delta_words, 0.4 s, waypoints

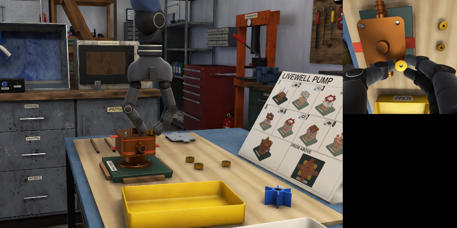R -52 196 1000, 0 100 0, 98 0 17, 17, tips 0 -21 176, 15 18 178, -15 19 177. Base. Camera 331, 0 16 99, 100 -1 0

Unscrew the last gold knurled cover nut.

R right 1 away 1 cw 44 open 10t500495500i500506500m500505500 B500500500
